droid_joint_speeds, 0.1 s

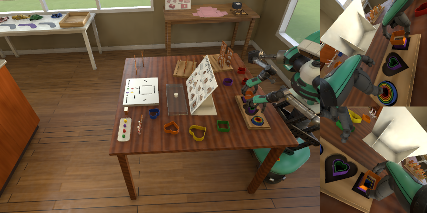R joints 83 41 -72 134 44 -102 84, 439 -57 78, 0 1 -100, 100 -4 0, 52, tips 15 13 125, 24 80 125, 6 80 125, -10 43 56, -22 42 51. L joints 82 65 -62 127 78 -66 15, 470 131 106, 0 0 -100, -71 70 0, 77, tips 14 -1 125, 24 -93 126, 6 -93 125, -10 -40 66, -21 -40 59. Torso joints 166. Base. Camera 1130 1071 1033, -1 -73 -68, -100 4 -3

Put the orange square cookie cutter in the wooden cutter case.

[-0.03, -0.03, -0.04, 0.00, -0.06, -0.05, 0.09, 0.62, 0.000, 0.000, 0.000, 0.000, 0.000, 0.000, 0.000, 0.000, 0.000, 0.000, 0.000, 0.000, 0.000, 0.000, 0.000, 0.00, 0.00, 0.00, 0.00, 0.00, 0.00, 0.00, 0.20, 0.000, 0.000, 0.000, 0.000, 0.000, 0.000, 0.000, 0.000, 0.000, 0.000, 0.000, 0.000, 0.000, 0.000, 0.000, 0.000, 0.000, 0.000, 0.00]
